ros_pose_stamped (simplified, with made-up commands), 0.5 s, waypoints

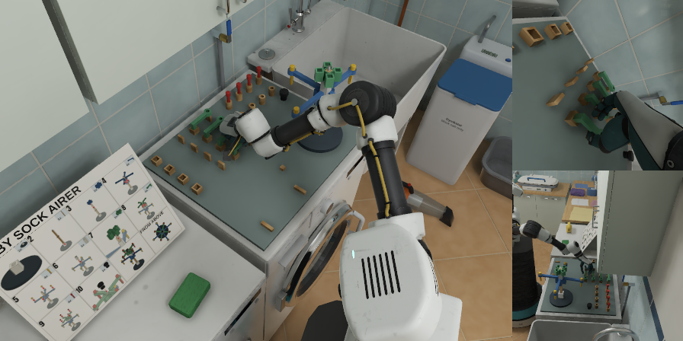R 564 -518 918, -10 -37 -93, 96 -27 0, 30, tips 15 25 124, 24 69 126, 6 69 126, -10 40 66, -21 39 59. Base. Camera 166 278 1901, 24 -57 -79, -92 -39 0
pose: {position: {x: 0.5641, y: -0.5176, z: 0.9183}, orientation: {x: 0.781, y: 0.594, z: -0.154, w: 0.117}}
gripper: {position: 0.0295}
thumb: {thumb_x: 0.0151, thumb_y: 0.0247, thumb_z: 0.1243}
index: {index_x: 0.0240, index_y: 0.0689, index_z: 0.1256}
middle: {middle_x: 0.0060, middle_y: 0.0695, middle_z: 0.1256}
ring: {ring_x: -0.0099, ring_y: 0.0402, ring_z: 0.0659}
little: {little_x: -0.0209, little_y: 0.0395, little_z: 0.0593}
base: {forward: 0.0000, left: 0.0000, turn_left: 0.000}

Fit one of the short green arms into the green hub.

pose: {position: {x: 0.5636, y: -0.5172, z: 0.9043}, orientation: {x: 0.781, y: 0.593, z: -0.153, w: 0.118}}
gripper: {position: 0.0266}
thumb: {thumb_x: 0.0150, thumb_y: 0.0272, thumb_z: 0.1243}
index: {index_x: 0.0240, index_y: 0.0658, index_z: 0.1256}
middle: {middle_x: 0.0060, middle_y: 0.0664, middle_z: 0.1256}
ring: {ring_x: -0.0100, ring_y: 0.0401, ring_z: 0.0659}
little: {little_x: -0.0206, little_y: 0.0395, little_z: 0.0594}
base: {forward: 0.0000, left: -0.0002, turn_left: 0.000}
